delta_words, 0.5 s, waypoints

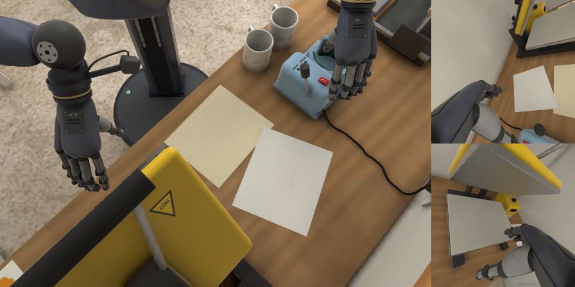R -221 606 211, 0 100 0, 2 0 -100, 94, tips 40 2 125, 22 111 122, 4 112 125, -13 109 121, -28 104 102. L 236 604 392, 0 100 0, -2 0 100, 96, tips 15 12 123, 21 -106 124, 4 -106 125, -13 -107 122, -28 -104 102. Camera 859, -1 93 36, 100 1 0

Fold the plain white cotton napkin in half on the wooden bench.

R right 0 close 62t519599450i505532476m501541477r495536476l489517485
